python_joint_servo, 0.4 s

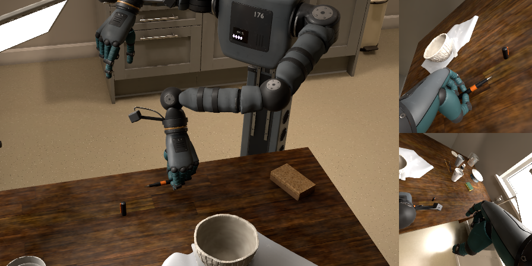R joints 94 57 -64 115 -108 96 -129, 454 -202 295, 1 -5 -100, 100 3 1, 52, tips 15 1 124, 15 92 125, 6 44 75, -10 40 66, -21 39 60. L joints 71 1 -91 70 41 -98 120, 502 -10 28, 1 -6 -100, -66 -75 4, 0, tips 18 -37 105, 19 -56 107, 6 -44 65, -9 -40 59, -20 -38 54. Torso joints 674. Camera 1464 579 1012, -71 -38 -59, -50 87 4
right.servo_j([1.645, 0.993, -1.110, 2.015, -1.884, 1.676, -2.259])
right.gripper.move(0.052)
right.move_thumb(0.015, 0.001, 0.124)
right.move_index(0.015, 0.092, 0.125)
right.move_middle(0.006, 0.044, 0.075)
right.move_ring(-0.010, 0.040, 0.066)
right.move_little(-0.021, 0.039, 0.060)
left.servo_j([1.239, 0.015, -1.584, 1.230, 0.716, -1.706, 2.096])
left.gripper.move(0.000)
left.move_thumb(0.018, -0.037, 0.105)
left.move_index(0.019, -0.056, 0.107)
left.move_middle(0.006, -0.044, 0.065)
left.move_ring(-0.009, -0.040, 0.059)
left.move_little(-0.020, -0.038, 0.054)
torso.move(0.674)

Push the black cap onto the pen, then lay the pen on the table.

right.servo_j([1.554, 0.767, -1.308, 1.923, -2.213, 1.590, -2.321])
right.gripper.move(0.026)
right.move_thumb(0.016, 0.018, 0.106)
right.move_index(0.017, 0.071, 0.107)
left.servo_j([1.252, 0.370, -1.490, 1.565, 0.777, -1.476, 1.990])
left.gripper.move(0.001)
left.move_thumb(0.019, -0.049, 0.098)
left.move_index(0.022, -0.043, 0.099)
left.move_middle(0.006, -0.044, 0.066)
left.move_ring(-0.010, -0.040, 0.058)
